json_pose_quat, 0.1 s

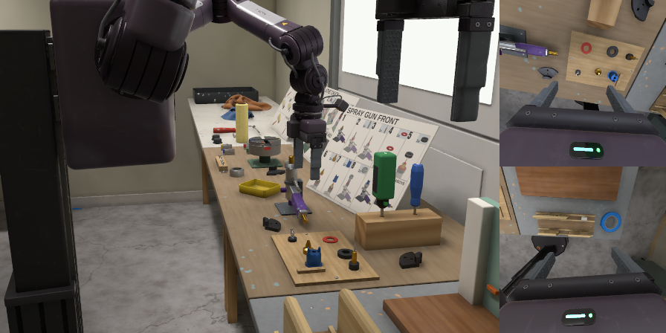R 304 -530 442, 0 0 -100, 0 -100 0, 110. L 465 119 193, 0 0 -100, -3 -100 0, 94. Base. Camera 7 -950 505, 28 93 -26, 96 -29 -1
{"right": {"position": [0.304, -0.530, 0.442], "rotation": [0.001, -1.000, 0.000, 0.001], "gripper": 0.110}, "left": {"position": [0.465, 0.119, 0.193], "rotation": [0.001, -1.000, 0.014, 0.002], "gripper": 0.094}, "base": [0.000, 0.000, 0.000]}

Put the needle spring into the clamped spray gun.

{"right": {"position": [0.304, -0.531, 0.442]}, "left": {"position": [0.454, 0.126, 0.143], "rotation": [0.002, -1.000, 0.018, 0.002], "gripper": 0.054}}
